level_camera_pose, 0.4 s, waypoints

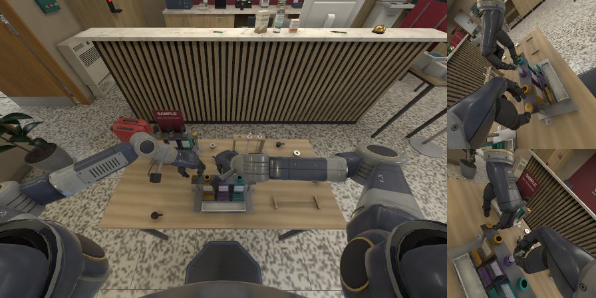R -1 526 295, -6 100 4, -50 -7 86, 3, tips 15 36 124, 24 54 126, 6 54 123, -10 43 56, -22 42 51. L -126 553 296, 0 100 0, -98 0 -20, 30, tips 16 -24 124, 23 -69 126, 6 -70 125, -10 -41 66, -22 -39 60. Base. Head 0 52. Camera 725, 0 79 61, 100 0 0
R500632324494600504450493586003t500500500i500500500m500500500r500500500l500500500 L469638324500600500402500480030t500500500i500500500m500500500r500500500l500500500 B500500500 E500500

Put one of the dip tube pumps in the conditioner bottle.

R500640324493600504450493586000t502511496i498492497m500498499l501499500 L468638324500600500402500480030m500499500
